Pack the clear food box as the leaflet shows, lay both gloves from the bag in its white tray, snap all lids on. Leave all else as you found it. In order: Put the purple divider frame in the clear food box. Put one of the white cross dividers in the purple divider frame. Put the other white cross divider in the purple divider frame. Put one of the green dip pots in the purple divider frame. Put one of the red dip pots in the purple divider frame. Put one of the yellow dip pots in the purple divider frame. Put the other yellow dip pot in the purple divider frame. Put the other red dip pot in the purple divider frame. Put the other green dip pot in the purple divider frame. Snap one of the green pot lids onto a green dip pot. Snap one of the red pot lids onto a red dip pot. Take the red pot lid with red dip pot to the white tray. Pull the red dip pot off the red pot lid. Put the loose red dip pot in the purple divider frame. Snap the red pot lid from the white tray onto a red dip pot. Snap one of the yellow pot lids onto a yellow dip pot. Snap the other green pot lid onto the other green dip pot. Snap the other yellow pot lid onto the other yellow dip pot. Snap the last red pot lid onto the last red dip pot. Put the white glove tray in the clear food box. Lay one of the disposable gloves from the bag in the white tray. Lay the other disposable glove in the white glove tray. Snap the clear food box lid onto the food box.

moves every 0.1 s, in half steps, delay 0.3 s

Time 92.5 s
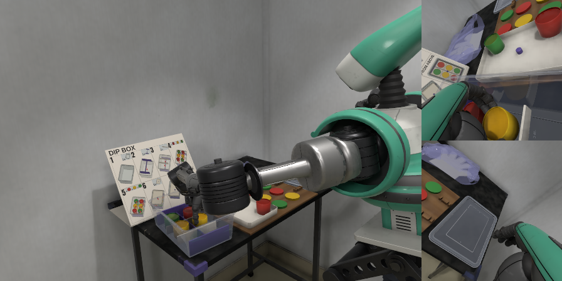C514 R641586558500600500435500576096t515488623i521606624m504606625r487607622l472604602e720578501 L483625484499600501474500403047t515484624i524422626m506423625r489457556l478458551e503557385

Lt501500500i500499500m500500501
Lt501501500m500499500
Lt500501500i500498500m500498500
Lt500502500i500498500m500498499
Lt500501500
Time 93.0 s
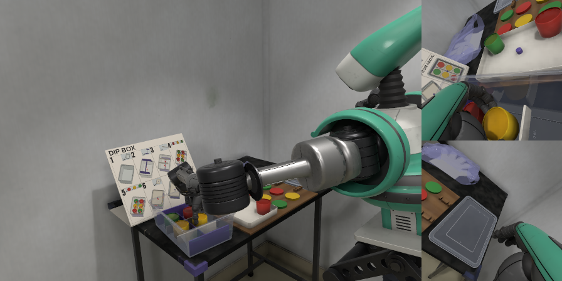C514 R641586558500600500435500576096t515488623i521606624m504606625r487607622l472604602e720578501 L483625484499600500474500403048t514485624i524421625m506422625r489457556l478458551e503557385

L500480500m500499500
L500450500r500500503l501502502
L503422500r500501504l501502505
L506406500i500501500r500502507l500501504
L529418509r500500504l500501503
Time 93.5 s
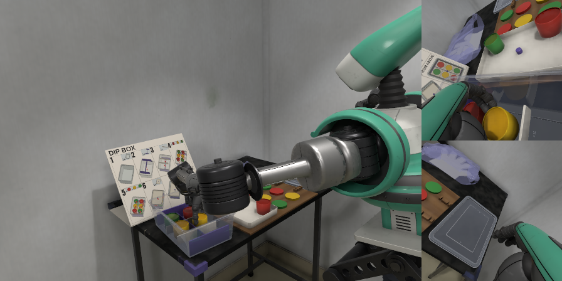C514 R641586558500600500435500576096t515488623i521606624m504606625r487607622l472604602e720578501 L483624484499600500474500403053t515487624i524419625m506420625r489457556l478458551e503557385

L564448521499500499500r500499503l500500502
L588476529r500500502
L597492534r500500502l501500502e497490511
L600500534l501501502
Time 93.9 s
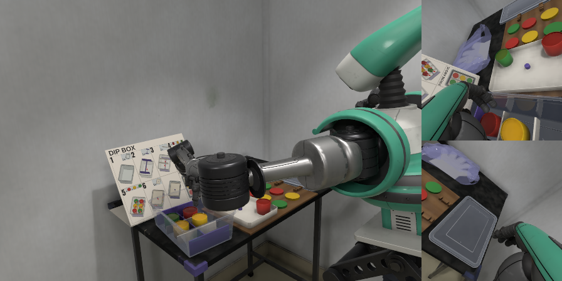C514 R641586558500600500435500576096t515488623i521606624m504606625r487607622l472604602e720578501 L484608484499600501474500403053t515487624i524419625m506419625r490459562l478460555e503553382

L600504531r500501501l500500502
L600504531
L600502531499502499500r500501501l500500501
L599502532
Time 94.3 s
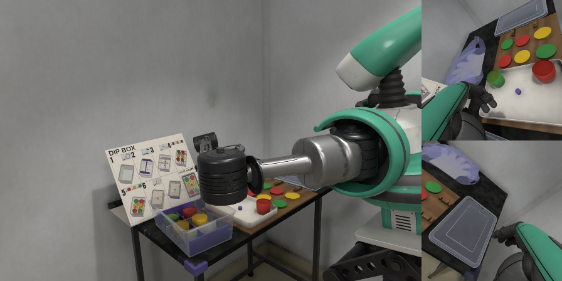C514 R641586558500600500435500576096t515488623i521606624m504606625r487607622l472604602e720578501 L506603491499600500474500403053t515487624i524420625m506419625r490459565l479461558e502551385

L599504532e491494553
L585502526
L563500519
L538500512
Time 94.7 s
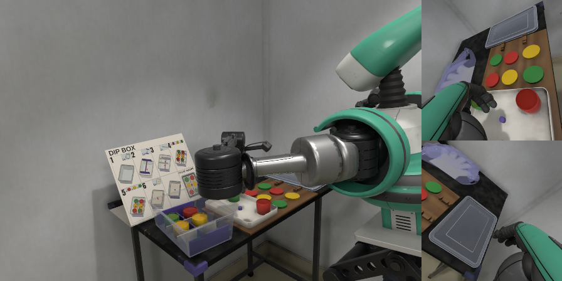C514 R641586558500600500435500576096t515488623i521606624m504606625r487607622l472604602e720578501 L528604497500600499474499404053t515487624i524420625m506419625r490460566l478461560e501552393

hold
hold
L500504500i500499500m500499500
L501526501t500505500i500494500m500494500
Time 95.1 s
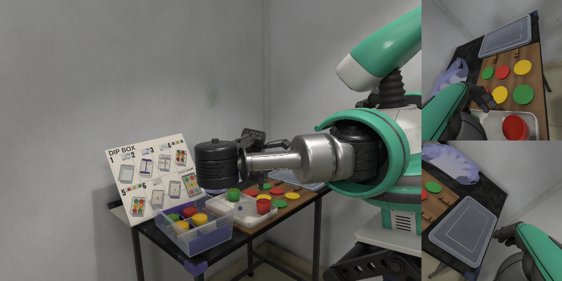C514 R641586558500600500435500576096t515488623i521606624m504606625r487607622l472604602e720579501 L542605501500600499474499404053t515487624i524420625m506419625r490460566l478461560e500551402

L501550501
L501560501
L501560501503498500500
L501554501
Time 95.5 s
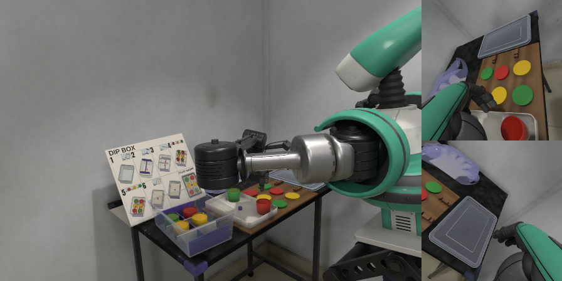C514 R641586558500600500435500576096t515488623i521606624m504606625r487607622l472604602e720579501 L542607502500600499474499404056t515488624i524418626m506418625r490460566l478461560e500552402

L500542500
L500524500e501502504
hold
hold
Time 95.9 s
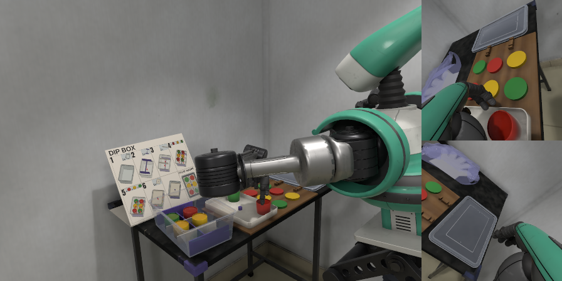C514 R641586558500600500435500576096t515488623i521606624m504606625r487607622l472604602e720579501 L543620502500600500474500403063t515492624i524414625m506414625r490460566l478461560e501558403

hold
Lt500496500i500502500m500503500
Lt500491500i500508500m500508500
Lt500488500i500512500m500512500
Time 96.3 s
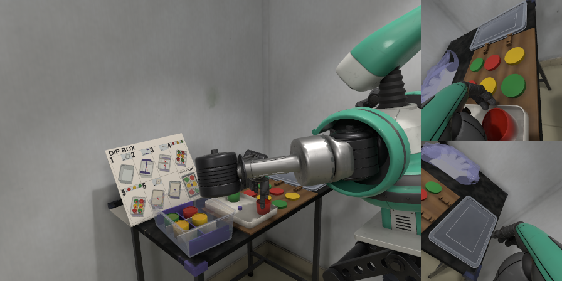C514 R641586558500600500435500576096t515488623i521606624m504606625r487607622l472604602e720578501 L543623502500600500474500403063t515492624i524414625m506414625r490460566l478461560e501558404

Lt500498500i500501500m500501500
Lt501494499i499501499m500501499r500500499l501500499
Lt501488498i499503499m500504499r500500497l501500497
L500496500t501486498i499506499m500507499
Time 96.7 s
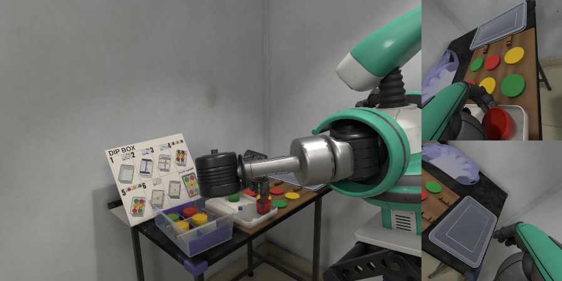C514 R641586558500600500435500576096t515488623i521606624m504606625r487607622l472604602e720578501 L543623502500600500474500403049t515485625i524422626m506421625r490460566l478461560e501558404

L500474500r500500497l501500497
L500448500t500487498i499508499m500509498r500500497l501499497
L500420500
L497404497r500500497l500500498
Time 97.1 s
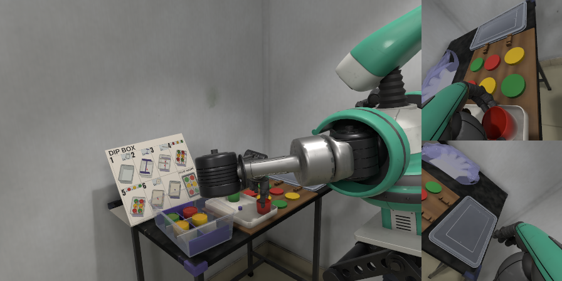C514 R641586558500600500435500576096t515488623i521606624m504606625r487607622l472604602e720578501 L543622502500600500474500403047t515483624i524420625m506420625r490460563l479461557e501558404

L484406488m500508499l500500498
L463422474r500499497l500500498
L440454457
L424482445i500507500r500499498l500499499
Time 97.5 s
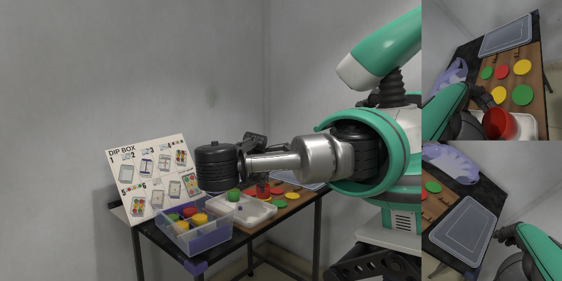C514 R641586558500600500435500576096t515488623i521606624m504606625r487607622l472604602e720578501 L542605502500600501474501403047t515483624i524421625m506421625r490460560l479461554e500553402

L416498439
L413500438
L416502439t500486498r500499499l500499499
L416500439
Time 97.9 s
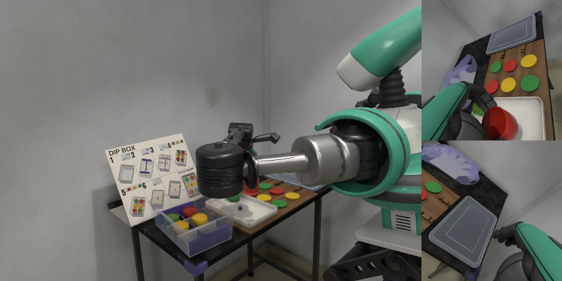C514 R641586558500600500435500576096t515488623i521606624m504606625r487607622l472604602e720578501 L531597494500600501474501403047t515483624i524421625m506421625r490459557l479460552e501550389

L416502439497502500500
L413502438t501486498r499499499
L414500440
L416500439
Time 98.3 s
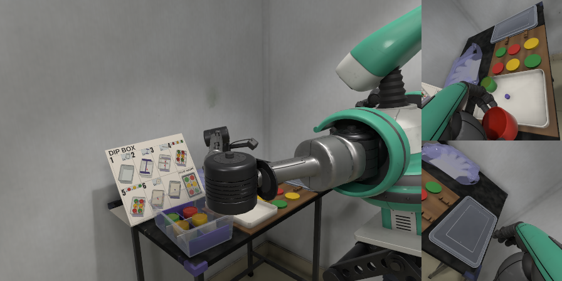C514 R641586558500600500435500576096t515488623i521606624m504606625r487607622l472604602e720578501 L510597479500600501474500403047t514483624i524421625m506421625r490458556l478459551e506551374

L417500440500500500500
L421502442
L437502454
L456500469
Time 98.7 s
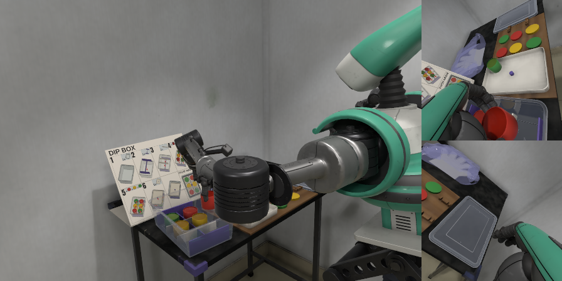C514 R641586558500600500435500576096t515488623i521606624m504606625r487607622l472604602e720578501 L491597466500600500474500404047t514483624i524421625m506421625r489457556l478458551e510550366

L478498485
hold
hold
hold
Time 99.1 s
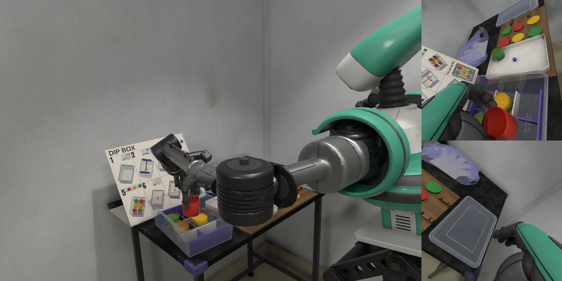C514 R641586558500600500435500576096t515488623i521606624m504606625r487607622l472604602e720578501 L479598458500600500473500404047t514483624i524421625m506421625r489457556l478458551e511550364

hold
L499528501
L500560503
L501580501
L500586500
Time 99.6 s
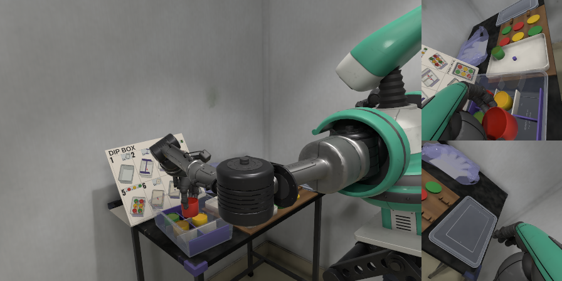C514 R641586558500600500435500576096t515488623i521606624m504606625r487607622l472604602e720578501 L478598458500600500474500404047t514483624i524421625m506421625r489457556l478458551e511550364

L500580500
L501568499
L501550499
L501534499
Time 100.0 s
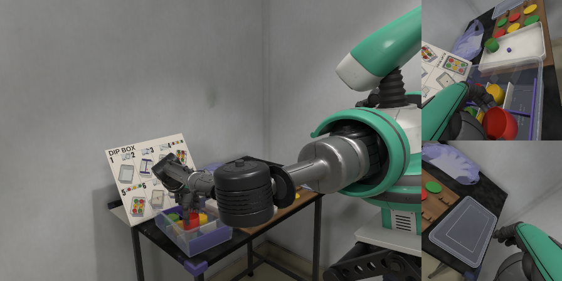C514 R641586558500600500435500576096t515488623i521606624m504606625r487607622l472604602e720578501 L478613458500600500473500404047t514483624i524421625m506421625r489457556l478458551e511552365

L500516500
L500504500
hold
hold
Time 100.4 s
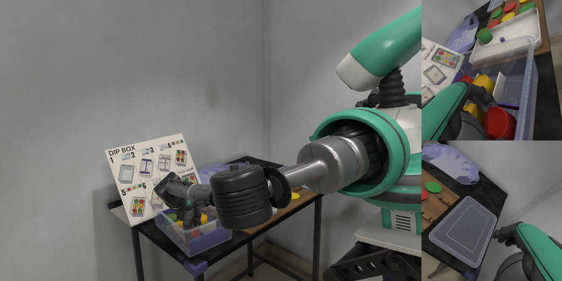C514 R641586558500600500435500576096t515488623i521606624m504606625r487607622l472604602e720578501 L478625458500600500473500404047t514483624i524421625m506421625r489457556l478458551e510554367

L500500500
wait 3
Lt502488498i499506499m500506498
Lt501495500i499502500m500503500
Lt500501500i500499500m500499500
Li500499500
